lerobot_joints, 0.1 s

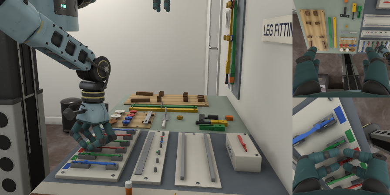R joints 50 70 -100 122 49 -65 -88, 278 -282 9, -4 -8 -100, -89 46 0, 7, tips 19 -11 109, 19 12 109, -19 11 109, -19 -11 109. L joints 114 39 -92 102 -69 99 -25, 434 125 409, 0 0 -100, 0 -100 0, 112, tips 19 66 131, 19 -66 131, -19 -66 131, -19 66 131. Torso joints 800. Base. Camera 515 -957 316, -13 97 -23, 99 13 -1
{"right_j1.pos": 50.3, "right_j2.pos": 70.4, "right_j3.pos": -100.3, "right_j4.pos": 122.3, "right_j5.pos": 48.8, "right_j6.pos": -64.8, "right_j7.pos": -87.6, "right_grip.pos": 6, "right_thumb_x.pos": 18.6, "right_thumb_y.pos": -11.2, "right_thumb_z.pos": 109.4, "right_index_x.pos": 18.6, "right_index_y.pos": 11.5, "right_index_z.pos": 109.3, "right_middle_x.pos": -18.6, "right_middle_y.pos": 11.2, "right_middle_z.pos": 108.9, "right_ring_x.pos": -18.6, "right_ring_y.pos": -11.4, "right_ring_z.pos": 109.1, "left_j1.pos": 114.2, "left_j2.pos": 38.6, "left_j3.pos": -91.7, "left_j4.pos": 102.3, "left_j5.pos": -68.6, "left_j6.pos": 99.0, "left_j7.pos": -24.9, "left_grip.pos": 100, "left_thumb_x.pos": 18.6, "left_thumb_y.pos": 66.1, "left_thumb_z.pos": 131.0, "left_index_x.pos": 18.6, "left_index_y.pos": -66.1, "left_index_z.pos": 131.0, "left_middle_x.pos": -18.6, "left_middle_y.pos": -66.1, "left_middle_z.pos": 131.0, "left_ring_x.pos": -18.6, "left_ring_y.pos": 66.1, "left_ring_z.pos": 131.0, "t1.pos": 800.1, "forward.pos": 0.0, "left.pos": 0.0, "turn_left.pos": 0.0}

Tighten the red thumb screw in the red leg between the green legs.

{"right_j1.pos": 50.3, "right_j2.pos": 70.4, "right_j3.pos": -100.3, "right_j4.pos": 122.3, "right_j5.pos": 48.8, "right_j6.pos": -64.8, "right_j7.pos": -87.6, "right_grip.pos": 0, "right_thumb_x.pos": 18.6, "right_thumb_y.pos": -7.0, "right_thumb_z.pos": 109.4, "right_index_x.pos": 18.6, "right_index_y.pos": 7.1, "right_index_z.pos": 109.3, "right_middle_x.pos": -18.6, "right_middle_y.pos": 6.8, "right_middle_z.pos": 108.9, "right_ring_x.pos": -18.6, "right_ring_y.pos": -7.0, "right_ring_z.pos": 109.1, "left_j1.pos": 114.2, "left_j2.pos": 38.6, "left_j3.pos": -91.7, "left_j4.pos": 102.3, "left_j5.pos": -68.6, "left_j6.pos": 99.0, "left_j7.pos": -24.9, "left_grip.pos": 100, "left_thumb_x.pos": 18.6, "left_thumb_y.pos": 66.1, "left_thumb_z.pos": 131.0, "left_index_x.pos": 18.6, "left_index_y.pos": -66.1, "left_index_z.pos": 131.0, "left_middle_x.pos": -18.6, "left_middle_y.pos": -66.1, "left_middle_z.pos": 131.0, "left_ring_x.pos": -18.6, "left_ring_y.pos": 66.1, "left_ring_z.pos": 131.0, "t1.pos": 800.1, "forward.pos": -0.1, "left.pos": 0.0, "turn_left.pos": 0.0}
